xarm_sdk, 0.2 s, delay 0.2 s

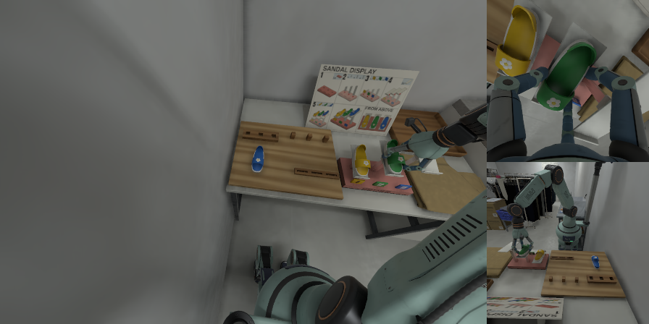R 453 -320 946, 22 3 -98, 3 -100 -2, 64, tips 0 -42 147, 33 18 146, -35 20 146. Base. Camera 42 219 1465, 52 7 -85, 13 -99 0
arm.set_servo_cartesian([453.3, -320.3, 945.7, -178.8, -12.6, 1.2])
arm.set_gripper_position(382)
arm.move_thumb(0.0, -41.8, 146.6)
arm.move_index(33.1, 18.3, 146.3)
arm.move_middle(-35.0, 19.9, 145.9)
base.move(0.0, 0.0, 0.0)

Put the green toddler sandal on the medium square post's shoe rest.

arm.set_servo_cartesian([453.5, -320.4, 943.8, -178.7, -12.7, 1.2])
arm.set_gripper_position(294)
arm.move_thumb(0.0, -35.8, 145.6)
arm.move_index(31.1, 14.8, 145.8)
arm.move_middle(-32.5, 15.9, 145.4)
